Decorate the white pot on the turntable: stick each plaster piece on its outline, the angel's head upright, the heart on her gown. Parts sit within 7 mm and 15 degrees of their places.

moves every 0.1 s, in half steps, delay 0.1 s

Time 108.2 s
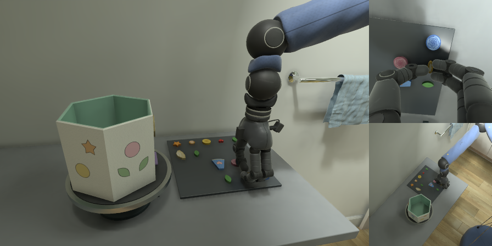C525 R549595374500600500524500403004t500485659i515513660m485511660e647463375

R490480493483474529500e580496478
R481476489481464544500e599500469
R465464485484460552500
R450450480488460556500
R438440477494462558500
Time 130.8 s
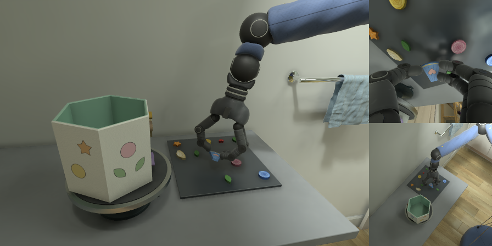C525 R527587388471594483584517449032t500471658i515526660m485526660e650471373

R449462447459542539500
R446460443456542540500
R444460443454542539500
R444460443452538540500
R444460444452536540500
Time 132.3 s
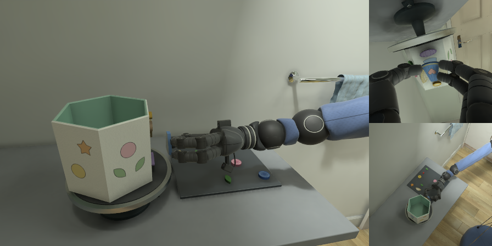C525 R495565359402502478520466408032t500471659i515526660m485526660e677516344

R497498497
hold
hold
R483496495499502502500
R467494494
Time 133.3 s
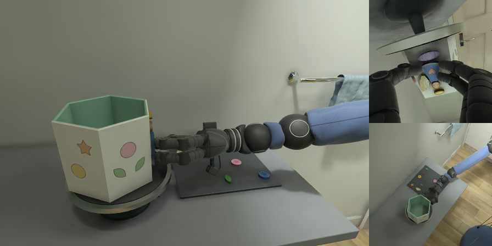C525 R486565358402499479520466408032t500471659i515526660m485526660e670521344

R493496495
R493496495
hold
hold
hold
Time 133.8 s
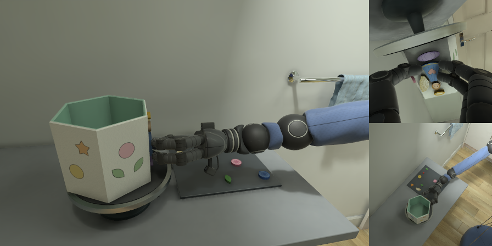C525 R485564358402499479520466408032t500471659i515526660m485526660e669521344

Rt500504498i500496498m500497499
Rt500501500i500499500m500499500
Rt500499500i500501500m500501500
Rt500498500i500503500m500503500
R499498497t500498500
hold
R503500499
R514498502497498497500t500501500
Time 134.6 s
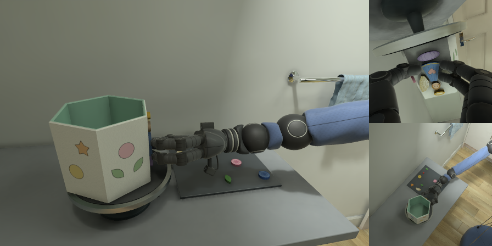C525 R485564358402499479520466408037t500469659i515528660m485528660e669521344

R524498504493496490500t500501499
R523496508482492477500
R514500513471486461500
R509504524467484446500
R511512535467486437500e460420565
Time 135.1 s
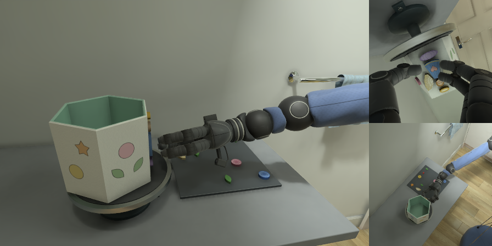C525 R489565360405514471518448416036t500470658i515529660m485528660e671514348

R516518549471492432500
R521524557475498428500
R524530565483504425500
R524532574489508425500
R524534579496516424500
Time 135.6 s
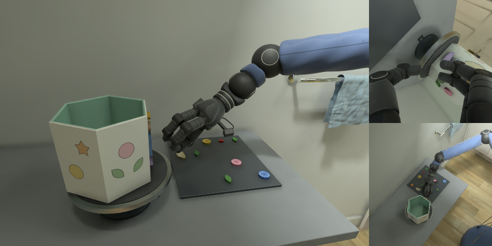C525 R495574375428557461481429432036t500470658i515529660m485528660e658496363

R522536578503522425500
R520532572510526428500e383440542
R517528566515530430500e380444534
R513522554522534435500e381454526
R509518539526536441500e383464518
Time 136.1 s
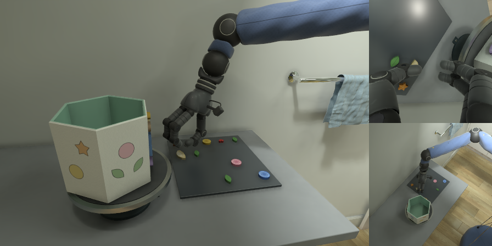C525 R502584394467591477430459441036t500470658i515529660m485528660e631482374

R504508521527532453500e396464513
R499502508524524465500e410456511
R498504499516514479500e438470506
R498506499
R501506498
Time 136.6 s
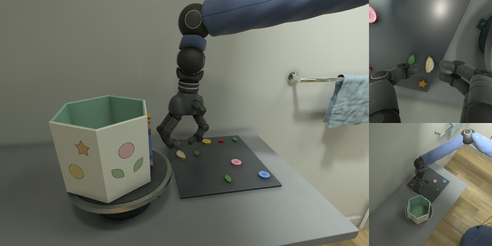C525 R503587399494600497411493455036t500470658i515529660m485528660e610472378

hold
hold
hold
R498508495t500505500i500495500m500495500
R498518495
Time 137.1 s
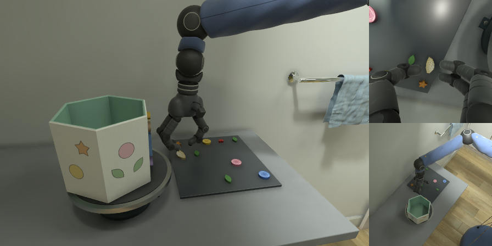C525 R503588399494600498411494455036t500470658i515529660m485528660e609472378

R498522495498500499500
R497520497t500500499i500499499m500499499
R495522496t500501500i500499500m500499500
R498522495t500499500i500499500m500498500
R497516497t500501499i500497499m500497499
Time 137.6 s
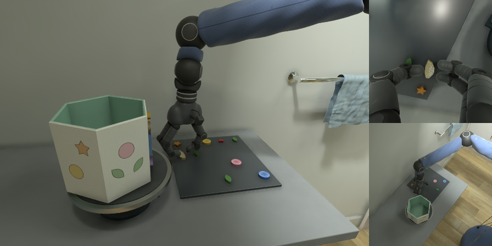C525 R502595399495600497411494455027t500474658i515524660m485524660e607476377

R499512497t500501500i500499500m500501500
Rm500501500
R501500498i500501501
hold
hold
hold
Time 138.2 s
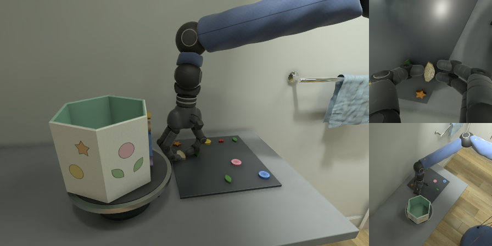C525 R502597399494600497411494455025t500475658i515523660m485523660e607477376

Rt500505500i500495500m500495500
hold
Ri500495499
Rt500499500i500495500m500495500
Ri500499500m500500501
Rt500501499i500499499m500499499
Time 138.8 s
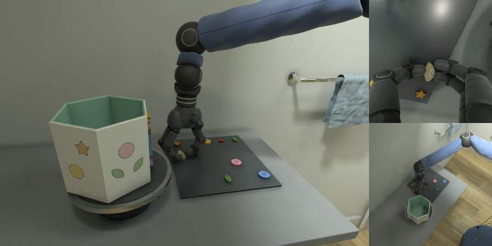C525 R502597399494600497411494455016t500478659i515517660m485518660e607477376

Rt500505498i500497498m500497498
Rt500506498m500496498
hold
Ri500498500m500495498
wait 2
R499492497
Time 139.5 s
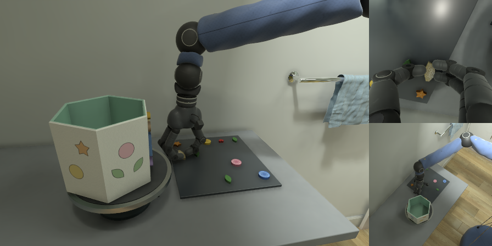C525 R502597399494600497411494455014t500479659i515513658m485518660e607477376

R499488497
R501478498500502500500t500505498i500499500m500493498
R503470497499504502500
R502470495493512510500
R502478490486526522500
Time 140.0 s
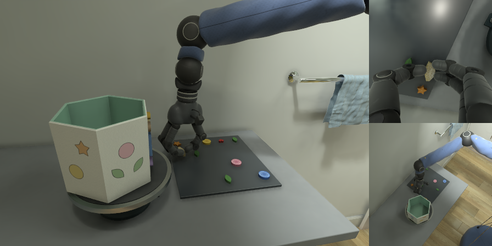C525 R502593399493600496410492457013t500480659i515512658m485519661e608476377

R503482479477538533500e598532491
R499476467471544540500t500506498i500499500m500492496
R497464453467546540500
R494454438464546541500
R492446429460544541500
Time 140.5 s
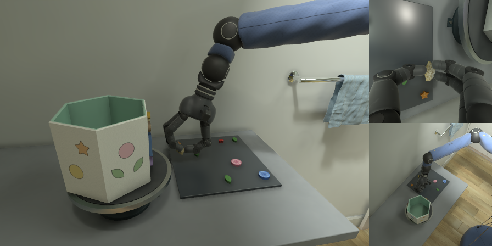C525 R501586391461590483409460496012t500480659i515511658m485519662e633483374

R493442422458544540500
R492436420456542540500
R493434418454540541500e608548443
R493432418452536540500e601546440
R494434421452534540500e591546438
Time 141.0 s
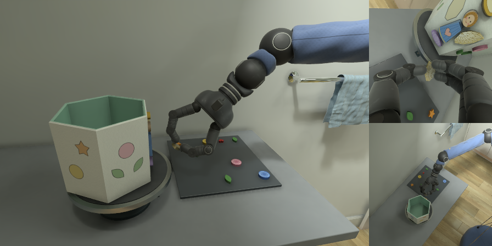C525 R499570371426563476434441547012t500481660i515511658m485519662e662496362

R494440425452530540500e580542439
R495446432450528539500e568542440
R495452441450526539500e556552437
R498462451449522541500e544564434
R499472462452520540500
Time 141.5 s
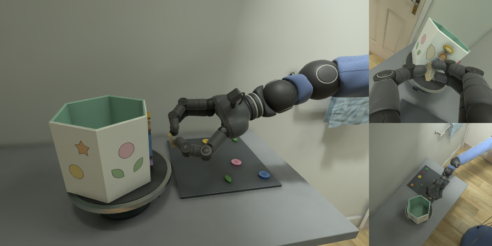C525 R497554355406525479469454583012t500481660i515511658m485519662e681506347

R497484477460514535500
R497494488471510526500
R492498492484506517500
R490498493
R491498496
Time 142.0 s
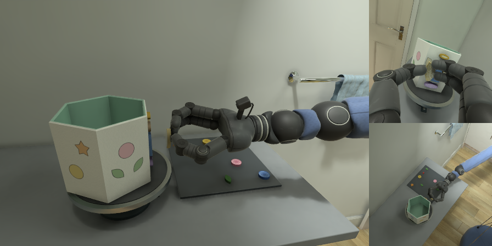C525 R496551351401499485486473595012t500481660i515511658m485519662e684520335

hold
hold
R484500491504500502500
R468504488505502502500
R460504487505502502500
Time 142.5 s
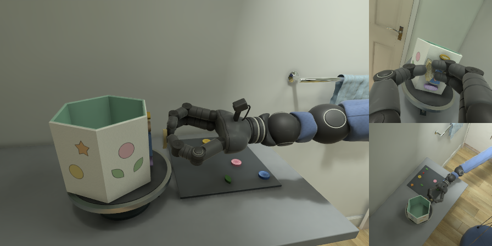C525 R493551350401497485486471595012t500481660i515511658m485519662e683522335

R464500488
R474498491502502501500
R485498494
R492498494
R491498496
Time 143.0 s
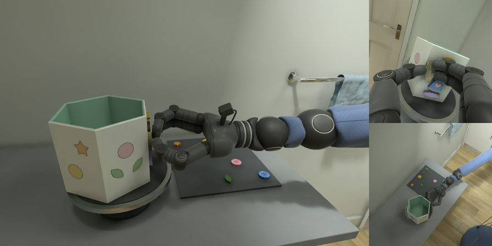C525 R487552348401497486488469594012t500481660i515511658m485519661e677527335

R493498497
hold
R497498497
hold
Rt500504498m500493497
Rt500501499m500498499
Rt500499500i500501500m500501500
Rt500498500i500502500m500502500
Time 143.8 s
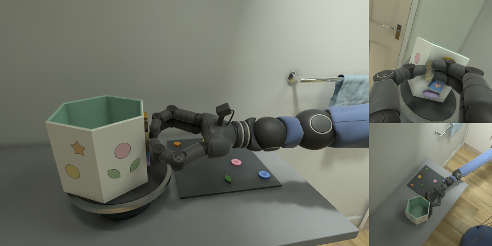C525 R485552348401497486488469594012t500480660i515511658m485519661e676528335

Rt500496500i500504500m500504500
Ri500508501
Rt500498499i500508501m500501499
Rt500500499i500506501
hold
hold
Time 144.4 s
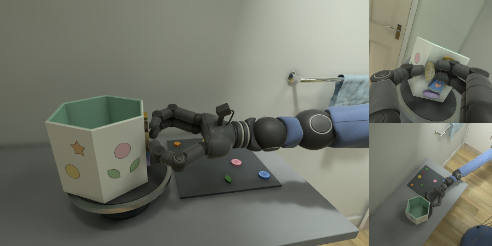C525 R485552348401497486488469594021t500477659i515520659m485522661e676528335

R503498499
R518500504e517482505
R538502513502500496500e531470503
R555510539500500489500e542454508
R565520566499500478500
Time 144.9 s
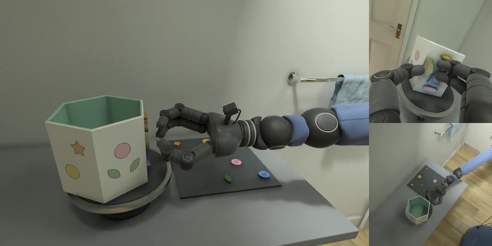C525 R491553351401499486488469594022t500477659i515521660m485522661e679525335

R568528585499502458500
R566530588500506441500
R562530587499508432500
R559532583500508432500
R556532582500510432500e467428560
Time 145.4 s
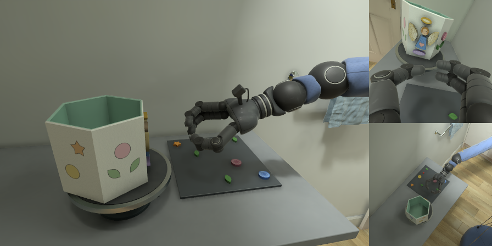C525 R508562373409541490480478596022t500477659i515521660m485522661e687505344

R553532583500510430500
R549530587502510431500
R546532588504512432500
R544532587505514430500
R545532592506514426500e354462573
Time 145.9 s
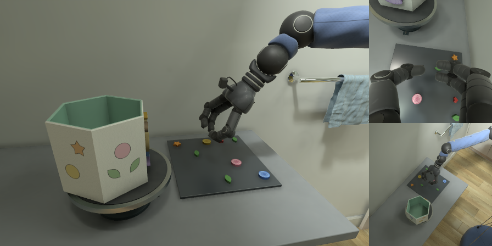C525 R523573396446584498481490598022t500477659i515521660m485522661e673491359

R543534596507514429500e341462568
R543536596507510435500
R541536586507508449500e371472539
R535534570506504467500e415460528
R525526548505502483500e450462519
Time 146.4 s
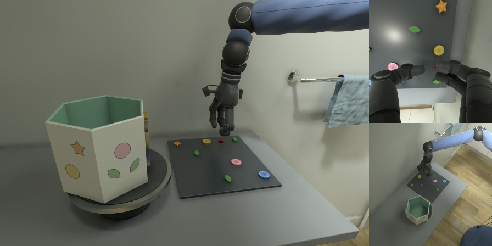C525 R536584421494600505487494599022t500477659i515521660m485522661e641482373

R513518521503500493500e471474511
R501512503e482488505
Re489488504
hold
R497498497
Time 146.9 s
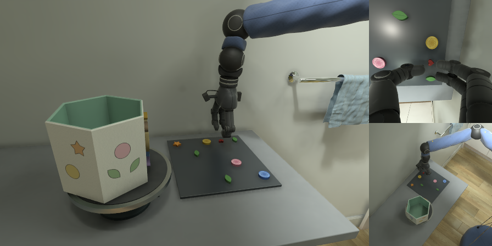C525 R539588426499600506486494599022t500477659i515521660m485522661e634475376

hold
hold
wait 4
R501494498
hold
hold
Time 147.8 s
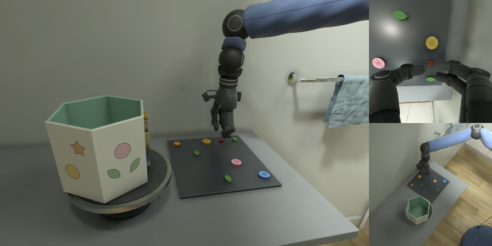C525 R539588426499600506486493599022t500477659i515521660m485522661e634475376

hold
R502512496t500501500m500499500
R503526497t500503499i500499500m500498499
R503532497t500504500i500497501m500496500
R501528498500500500500t500501500i500499500m500499499
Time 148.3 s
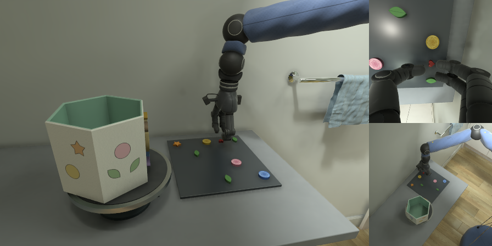C525 R539592426499600506486494599019t500479658i515520660m485520660e634476375

R501524498t500502499i500498499m500498499
R501518498t500499500i500499500m500499500
R501508498t500501500i500498500m500498500
Rt500503499i500497499m500497499
Rt500501500i500499500m500499500
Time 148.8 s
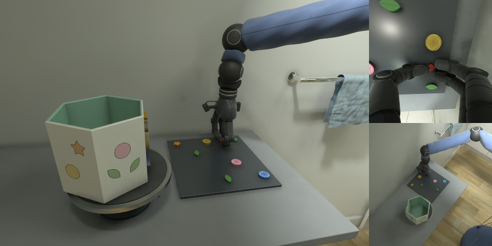C525 R540598426499600506486494599015t500480658i515518660m485518660e633479375

R499496497t500502500i500499500m500499500
Rt500499501i500500501m500500501
Rt500501500i500498500m500498500
Rt500503501i500497501m500497501
Rt500504500i500495500m500495500
Rt500504500i500495500m500495500
Rt500504500i500495500m500495500
Rt500504500i500495500m500495500
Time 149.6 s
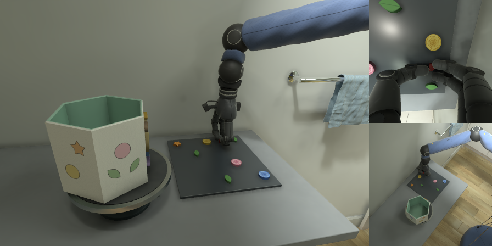C525 R540597426499600506486494599004t500486658i515512660m485512660e633479375

Rt500504500i500501500m500496500
Rt500500499i500499498m500500499
Rt500501498i500497498m500500499
Rt500502498i500495498m500499499
Rt500501499i500497499m500499500
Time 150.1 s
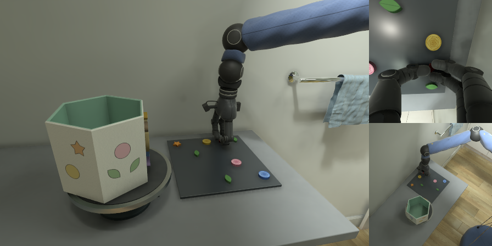C525 R540597426499600506486494599000t500488658i515511660m485508659e633479375

Rt500503499i500496499
hold
R499494497i500496498
R499488497
R499482497i500496498m500498499e497490503
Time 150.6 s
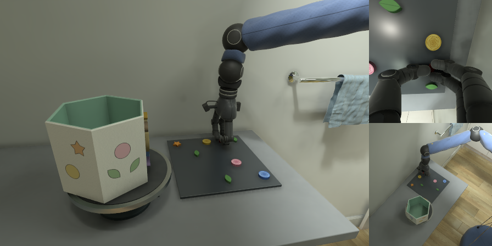C525 R540597426499600506486494599000t500488658i515510661m485508659e633479375

R500474496500498500500
R500470496499492502500
R501478494499470508500
R500488491498446514500t500503499
R498492486500430520500i500498499
